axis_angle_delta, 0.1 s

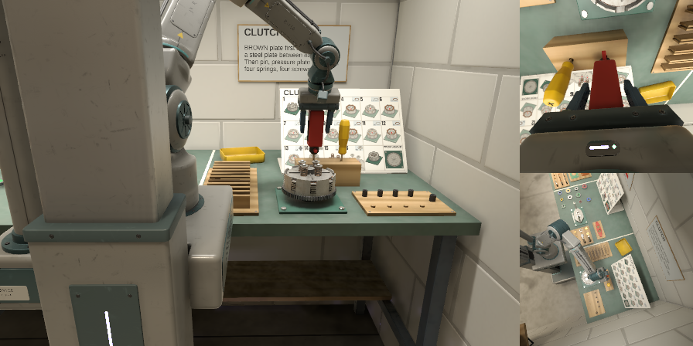R 494 -357 949, 34 0 -94, 0 100 0, 64. Base. Camera -573 -177 1155, 95 -2 -31, -1 -100 1

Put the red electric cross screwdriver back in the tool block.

position: -1.4 0.0 3.6
base: 0.0 0.0 0.0
